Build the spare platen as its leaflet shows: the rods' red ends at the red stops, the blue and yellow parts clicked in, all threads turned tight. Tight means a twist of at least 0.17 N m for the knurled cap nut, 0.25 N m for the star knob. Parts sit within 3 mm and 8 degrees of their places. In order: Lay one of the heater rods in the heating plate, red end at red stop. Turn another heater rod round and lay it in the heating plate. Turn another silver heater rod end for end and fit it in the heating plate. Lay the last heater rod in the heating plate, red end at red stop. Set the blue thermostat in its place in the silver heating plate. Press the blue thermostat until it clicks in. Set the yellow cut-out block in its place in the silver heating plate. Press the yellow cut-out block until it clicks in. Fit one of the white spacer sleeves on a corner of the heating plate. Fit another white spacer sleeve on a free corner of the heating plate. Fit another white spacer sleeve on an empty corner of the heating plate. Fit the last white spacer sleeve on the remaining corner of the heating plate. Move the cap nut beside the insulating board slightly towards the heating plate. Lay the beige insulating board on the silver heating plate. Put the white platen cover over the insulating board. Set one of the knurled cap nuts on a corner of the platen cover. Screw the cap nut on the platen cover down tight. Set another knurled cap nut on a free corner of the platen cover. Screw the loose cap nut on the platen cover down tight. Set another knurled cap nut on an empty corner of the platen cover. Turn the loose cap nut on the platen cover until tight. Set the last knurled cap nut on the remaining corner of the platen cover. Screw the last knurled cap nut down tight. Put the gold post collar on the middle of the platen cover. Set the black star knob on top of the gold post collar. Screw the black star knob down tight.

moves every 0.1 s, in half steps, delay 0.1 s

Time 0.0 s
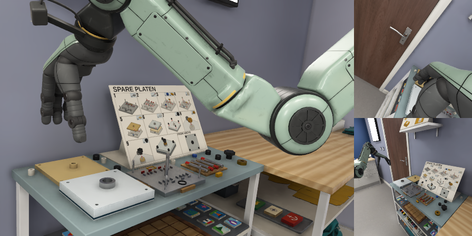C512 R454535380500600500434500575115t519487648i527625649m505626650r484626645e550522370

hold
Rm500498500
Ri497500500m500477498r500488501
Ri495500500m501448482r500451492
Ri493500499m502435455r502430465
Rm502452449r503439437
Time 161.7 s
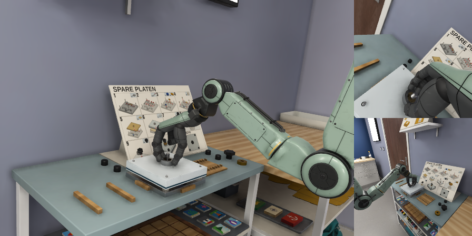C512 R501578473497600502417496556031t519532648i531582650m508581649r486552567e591555406

hold
hold
R500504500
R500514500t503523494i499487497m500490497
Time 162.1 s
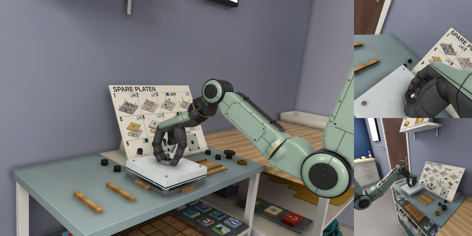C512 R501579473497600502417496556031t519532648i530583650m507581649r486552567e591555406

Rt501508498i500496499m500497499
R501502498t500499500i500501500m500501500
hold
Ri499501500m500501500
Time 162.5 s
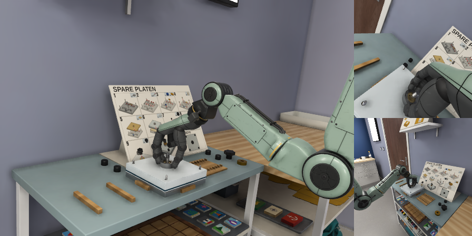C512 R501580473497600502417496556035t519530648i531584650m507583650r486552567e591555406

Rt500499500
Rt500498500i500503500m500503500
Rt500492500i500507500m500507500r500498503
Rt500488500i500509500m500511500r501497507
Rt500487500i500505500m501507500r501497508
Rt500490500m501503500r500498508
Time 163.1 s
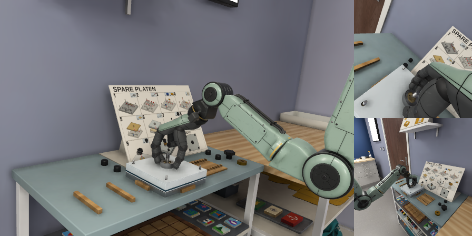C512 R501580473497600502417496556055t519519648i530593650m508593650r487549573e591555406

Rr500499506
Rr500500504
Rt500499500
Rt500501500
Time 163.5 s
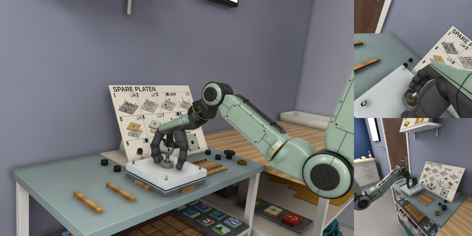C512 R501580473497600502417496556059t519515648i530593650m508593650r487548579e591555406

Rt500502500
Rt500503500
R500498500t500504500
R500484500
R500466500i500498500m500498500
R499450502t500504500i500494500m500495500
R497446500t500505500
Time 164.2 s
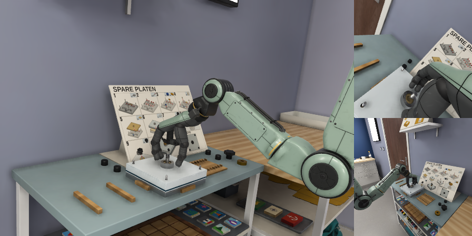C512 R502575473497600502417496556054t519518648i530592650m508592650r487548579e589554407

R487460498501494498500i500494499m500495500
R471478496504488495500t500504500i500497500m500496500
R441490500504480491500t500504500
R412496503505476489500m500498500
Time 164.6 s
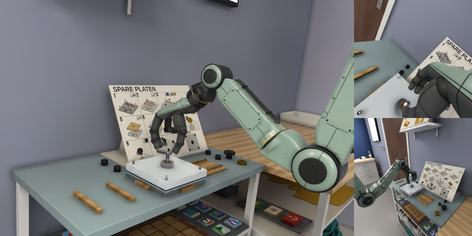C512 R497568472499600504414497550043t520524648i530585650m508586650r487548579e582552413

R393504512507482490500i500498500
R389514521509490491500t501511498i500494498m500494498r500500498
R390522527507498493500t500502500i501500500m499500500r500500501
R397528530506502495500i500502500m500501500r500500501
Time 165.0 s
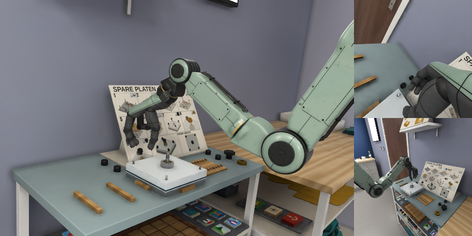C512 R474570476507599509408503540032t520531648i530581649m508582649r487548579e563544421

R408532532508504499500m500503501r500500501
R415534535509506501500
R428536539508508503500
R442540547507508507500
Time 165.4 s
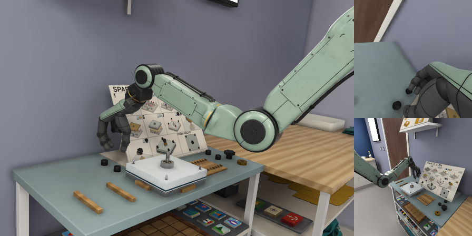C512 R454577484510599513410504543038t520528648i530585650m508585650r487548580e549535426

R462542546507506510500
R486532537506504509500
R504518522504502508500
R506508509
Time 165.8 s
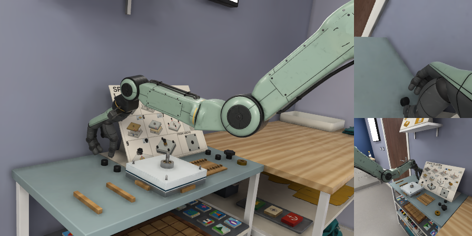C512 R447584493507598517412498547038t520528648i530585650m508585650r487548580e547532429

hold
hold
hold
hold
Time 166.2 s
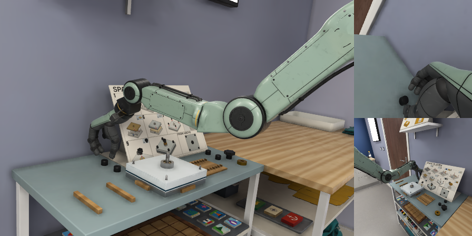C512 R448585493505598517412496547038t520528648i530585650m508585650r487548580e547532429

R502514501
R499530502t500502500i500499500m500499500
R499534502t500505500i500495500m500496500
R500528500
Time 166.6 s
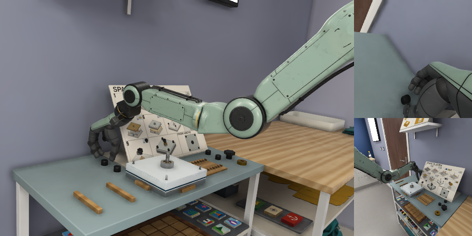C512 R448589493505598517412496547036t520529648i530584650m508584650r487548580e547532429

R500516500499502502500t500504500i500495500m500495500
Rt500503500i500495500m500495500
R500504500500500500500t500504500i500495500
R500504500i500495500m500495500
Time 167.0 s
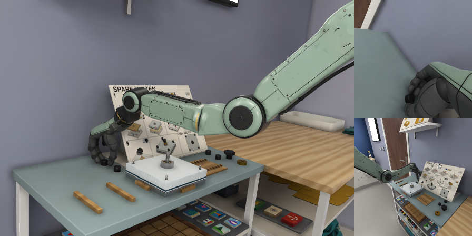C512 R448591493505598517412496548025t519533649i530577650m508577650r487548580e547532429

Rt500504500i500495500m500495500
Rt500504500i500495500
Rt500504500i500494500m500495500
Rt500501500i500498500m500499500
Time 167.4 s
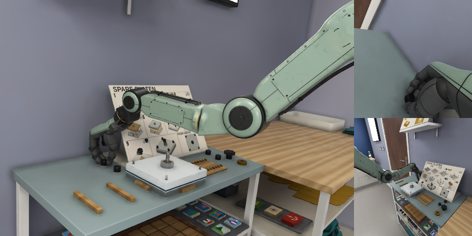C512 R447591493504598517412496548018t519536649i531574651m508573650r487548580e547532429

Rt501507498i499496498m500497498r500500499
Rt502515496i499493497m500495497r500500496
Rt502520493i499490496m499492496
Rt502518494r500500496
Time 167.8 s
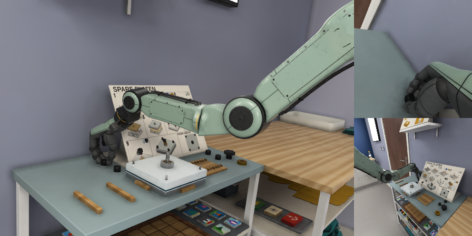C512 R447591493504598517412496548015t519538648i531573650m508572649r487549577e547532429

Ri498489497m499491497r500500497
Rt502516495r500500497
Rm500492497r500500497
Rr500501497
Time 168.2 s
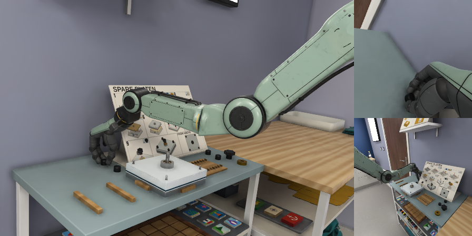C512 R447591493504598517412496548014t519539648i531573650m507571649r487549573e547532429

R503502500
R503494500r500501497
R500484497500498497500
R495474486497486493500
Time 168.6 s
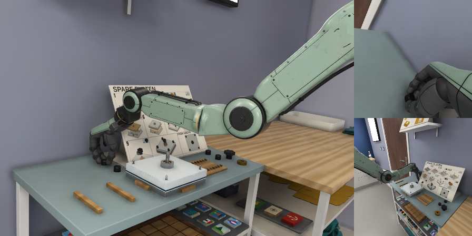C512 R448591493505598517412496547014t519539648i531573650m508571649r487550570e547532429

R496472475494474491500r500501498
R511466461495464494500
R531458451496460502500
R549460452499466512500
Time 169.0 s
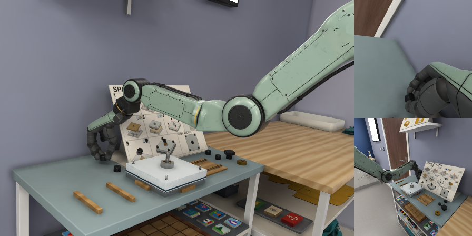C512 R449584486506599515404501527014t519539648i531573650m508571649r487551568e551535428

R561466460502476518500
R563472464502480521500
R573472467501472513500
R583472466502462501500
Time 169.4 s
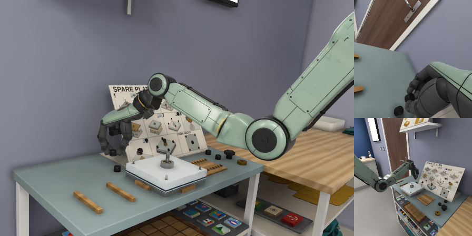C512 R461576477489598517401488507014t519539648i531573650m508571649r487551567e567546422

R574480477501462491500
R551492487501468486500
R525504496499480487500
R510516500499492492500
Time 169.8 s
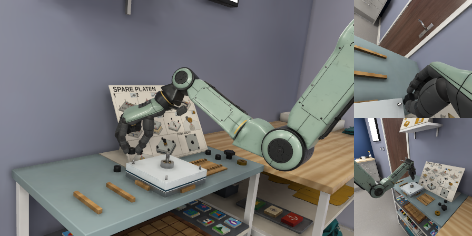C512 R474572472490598516402493482014t519539648i531573650m508571649r487551567e571547422

R503514500
hold
hold
hold
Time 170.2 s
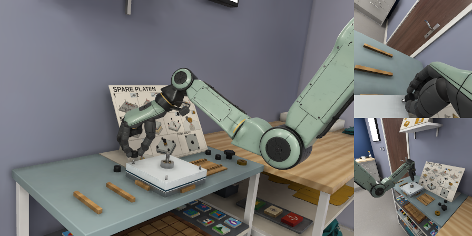C512 R475574472492598516402495480014t519539648i531573650m508571649r487551567e571547422

R500510500i498488496r500501500
R500518500
R500518500
R500514500
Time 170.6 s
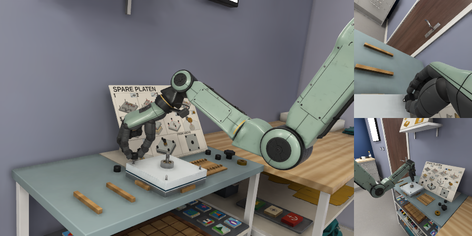C512 R475577472492598515402495480014t519539648i531573650m508571649r487552567e571547422

R500510500
hold
hold
R498508503
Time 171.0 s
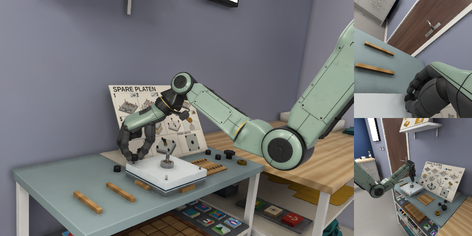C512 R475577472492598516402495480014t519539648i531573650m508571649r487552567e571547422

R498506503
R497506500
hold
R500506497
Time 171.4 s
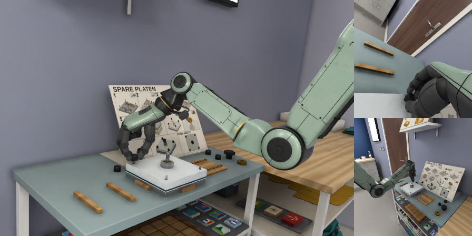C512 R475578472492598516402495480014t519539648i531573650m508571649r487552567e571547422

R502500497
R505498496
R506498499500498500500
R506498502
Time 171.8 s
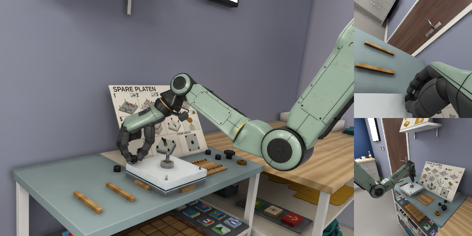C512 R475578472492598516402495480014t519539648i531573650m508571649r487552567e572547422

R505498504
hold
R502500504
R499500504
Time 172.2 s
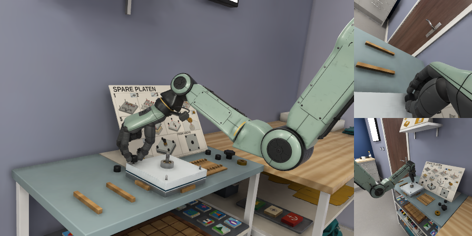C512 R475578472492598515402495479014t519539648i531573650m508571649r487552567e571547422

R499498502
hold
R501500498
hold
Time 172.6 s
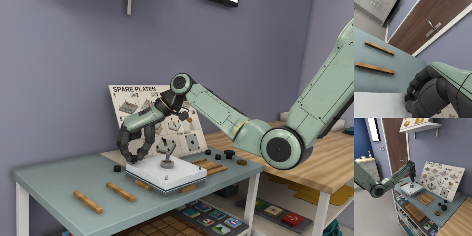C512 R475578473492598515402495479014t519539648i531573650m508571649r487552567e571547422

R503502500
hold
hold
hold
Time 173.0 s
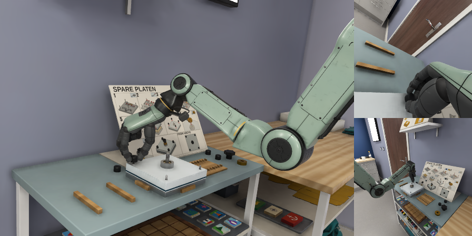C512 R475578472492598516402495479014t519539648i531573650m508571649r487552567e571547422

R502504501
R502508501
hold
R502502501500504500500
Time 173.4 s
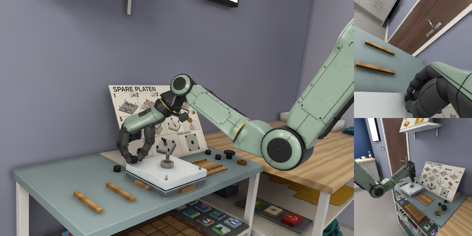C512 R475579473492598515402495479014t519539648i531573650m508571649r487552567e572547422

R500502500500524500500
R500500497501546498500
R500500497501556498500i498488496m500494498
R498502499500560500500t502515496i498489496m500495498
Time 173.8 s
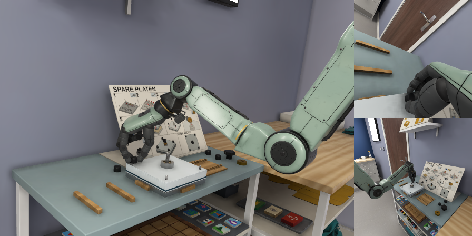C512 R475579472496598517400495503014t519539648i531573650m508571649r487552567e574549417

R500500500500548500500t501507498i499495498m500498499
R500500500501526498500t501500500i500501500m499500500
R500502500501510498500t501500500m500500499
Rt500499500i500501500m500501500
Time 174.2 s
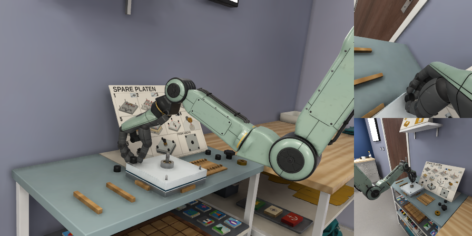C512 R475579472501599517405495531016t519537648i531573650m507572649r487552567e574550414

Ri500501500
Rt500498500i500502500m500502500
Rt501494500i500507500m500507500r500499502
Rt501491500i499510500m500513500r500498506
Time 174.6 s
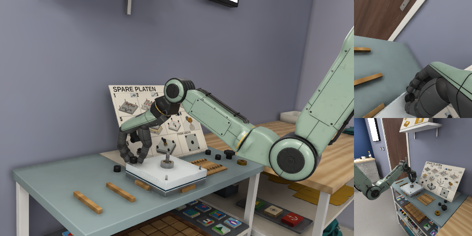C512 R475580472501598517405496531022t519535648i531577650m508575649r487551568e574550414

Rt501491500i500509500r500497508
Rt500495500r500498508
R501500498i500502500r500499506
Rm501500501r500500504
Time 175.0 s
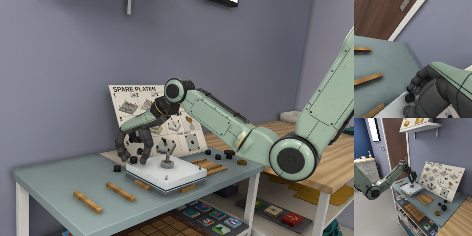C512 R475580472501598517405496531040t519527648i531586650m508586649r487548577e574550414

hold
hold
R477498501481500506500
R457498501466500510500
R458498504475500507500
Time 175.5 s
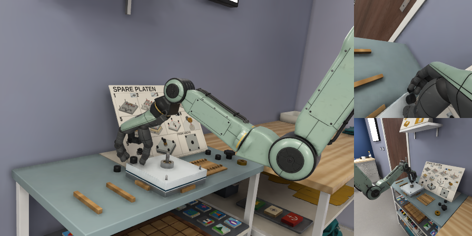C512 R472579472498600508405496532040t519526648i531586650m509586650r487549579e570548418

R468498504
R471498509t500508500
R476502517t499511499
R485502528t496513499
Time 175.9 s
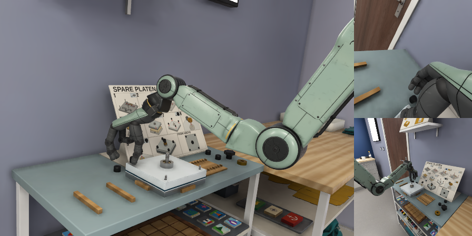C512 R465580472497600500405497532048t524519650i531586650m509586650r487549579e565545421

R500502534t493512498
R514500532t491507499
R525500523t489499500
R530502509t492494501
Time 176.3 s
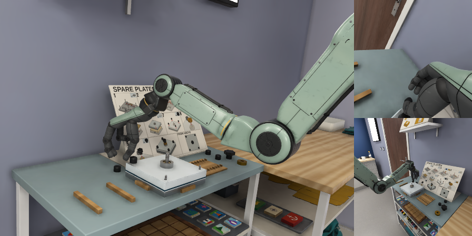C512 R465579478496600501405496532030t520537647i531586650m509586650r487549579e565544423

R531502495t496492501
R523500485t499491501
R515500479t502491501
R504500474t505492501
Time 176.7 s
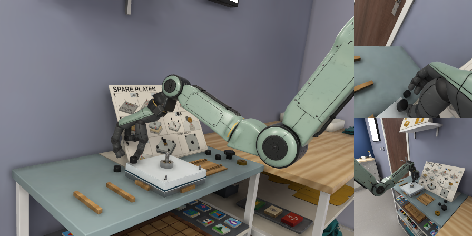C512 R471579477496600501405496532036t512531648i531586650m509586650r487549579e569547421

R495500472t507494501
R482500477t509497501
R474500484t508501501
R471500496t507505500
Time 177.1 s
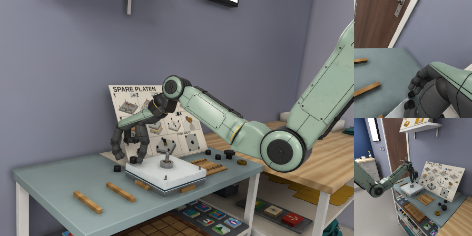C512 R469580472496600501405496532047t518519649i531586650m509586650r487549579e569547419

R473500507t503507500
R479500519t501509499
R487500528t498510499
R499500532t494510499
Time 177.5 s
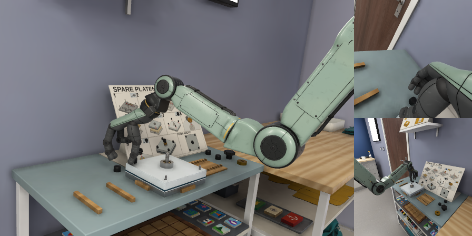C512 R464580473497600501405497532044t528522649i531586650m509586650r487549579e565545422

R512500531t491507499
R526500526t488501500
R534502515t488495500
R531504498t490489501
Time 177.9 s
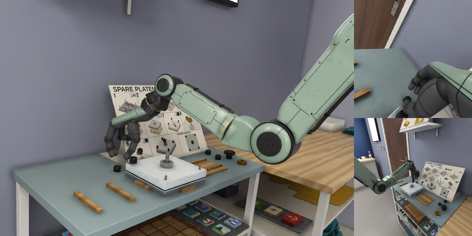C512 R466579479496600501405496532028t521539647i531586650m509586650r487549579e566545423

R524504483t495487502
R515502476t499488502
R507502473t503490502
R497502473t506493501
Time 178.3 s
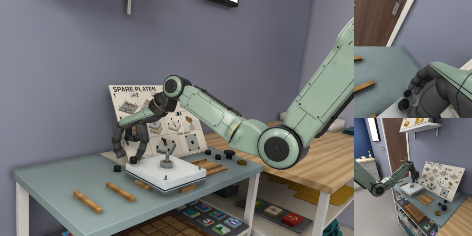C512 R471579476496600501405496532041t511526648i531586650m509586650r487549579e570547420

R485500477t507497501
R475498487t507501500
R472500497t506504500
R474500508t504507500
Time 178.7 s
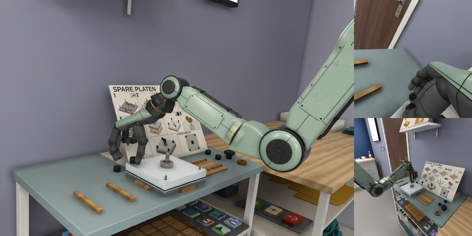C512 R467580472497600501405496532050t519517649i531586650m509586650r487549579e567546420

R479500519t502510499
R487500528t498512499
R499502532t494513498
R514502532t491509499
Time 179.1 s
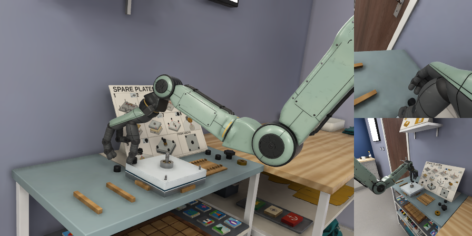C512 R463580474496600501405496532040t529526649i531586650m509586650r487549579e564544422

R526500526t488502499
R532500513t489495501
R533502499t491491501
R526504484t496489502
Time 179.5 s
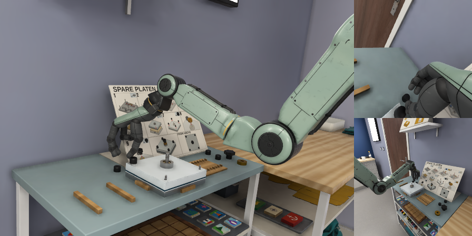C512 R468579479496600501405496532030t516536647i531586650m509586650r487549579e567545423

R516504477t500489502
R504502474t503490502
R495502472t507492501
R485502477t509496501
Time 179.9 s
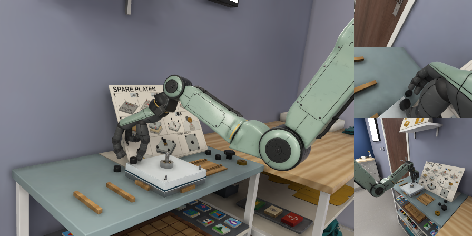C512 R471579474496600501405496532043t511524648i531586650m509586650r487549579e570547420

R477502484t509501501
R472500497t508505500
R473500507t506508500
R479500519t503511499
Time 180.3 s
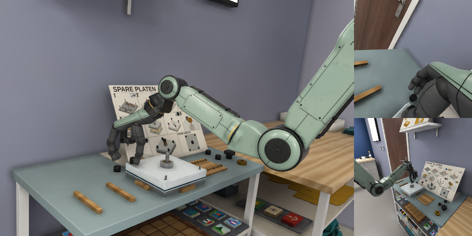C512 R466580472497600501405497532050t522517650i531586650m509586650r487549579e566546420

R486500527t499512499
R499500532t495512498
R512502531t492507499
R522500524t489502499
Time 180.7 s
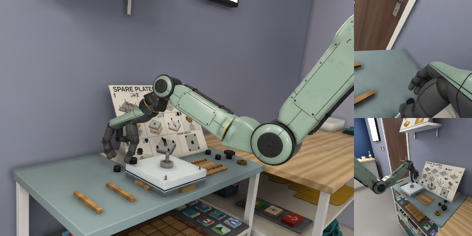C512 R464580476496600501405496532034t529533648i531586650m509586650r487549579e565544423

R532500513t488495501
R534502500t490490501
R529504487t493486502
R518502476t498486502
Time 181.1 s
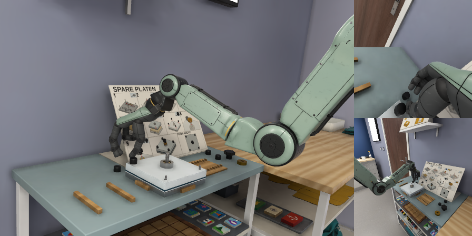C512 R470579478496600501405496532032t515535647i531586650m509586650r487549579e569546422

R507502473t502488502
R503502482t505493502
Rt506497501
R500500500t505502500
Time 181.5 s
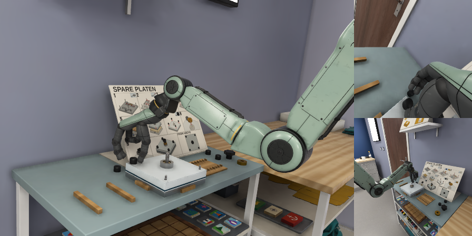C512 R471580474496600501405496532045t515522649i531586650m509586650r487549579e570547419

Rt503505500
R498500499
R490500490t501505500
R479500485t501505499
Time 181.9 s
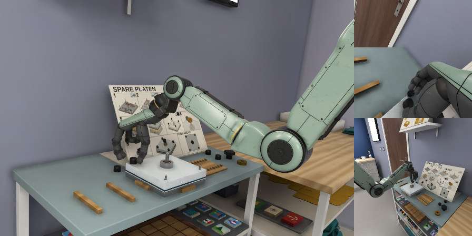C512 R471580474496600501405496532044t518523649i531586650m509586650r487549579e570547419

R471500489t502507499
R468498499
R470500511t501511499
R475500524t499512498
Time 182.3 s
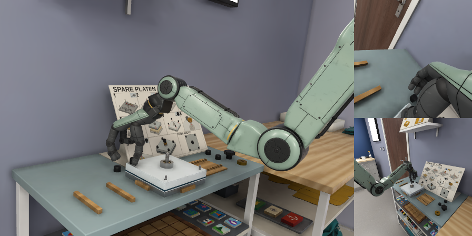C512 R465580472497600501405497532044t523522649i531586650m509586650r487549579e566546420

R488500533t496511498
R503502534
R517500527t494501500
R526498519t496497501
